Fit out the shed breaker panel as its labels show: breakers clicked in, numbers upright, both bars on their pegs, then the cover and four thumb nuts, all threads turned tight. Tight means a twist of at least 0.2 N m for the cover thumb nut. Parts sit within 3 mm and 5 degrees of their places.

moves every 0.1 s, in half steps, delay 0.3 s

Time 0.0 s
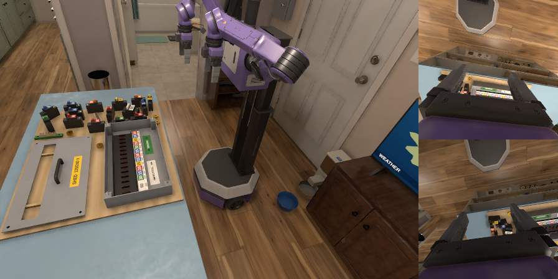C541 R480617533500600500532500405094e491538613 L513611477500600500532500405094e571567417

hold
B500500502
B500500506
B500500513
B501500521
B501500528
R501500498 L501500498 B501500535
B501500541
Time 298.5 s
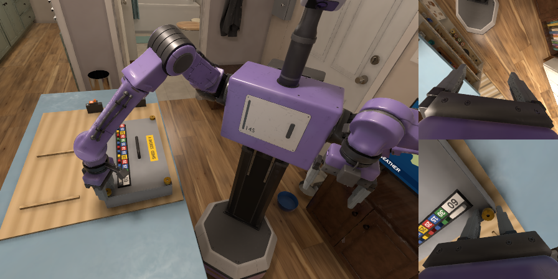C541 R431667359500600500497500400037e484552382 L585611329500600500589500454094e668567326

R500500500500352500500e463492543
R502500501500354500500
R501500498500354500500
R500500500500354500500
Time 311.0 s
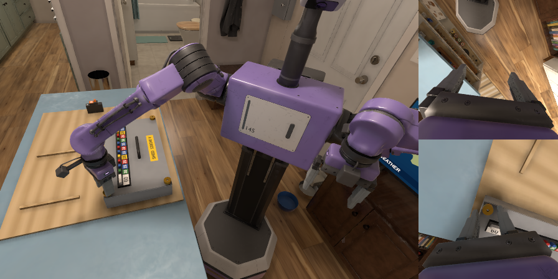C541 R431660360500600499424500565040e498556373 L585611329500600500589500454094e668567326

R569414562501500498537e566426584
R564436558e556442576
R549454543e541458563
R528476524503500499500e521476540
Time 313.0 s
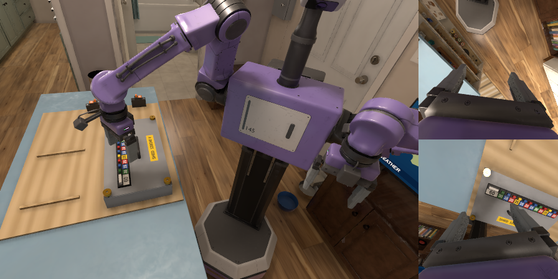C541 R446630373500600500424500565094e515533396 L585611329500600500589500454094e668568326

done
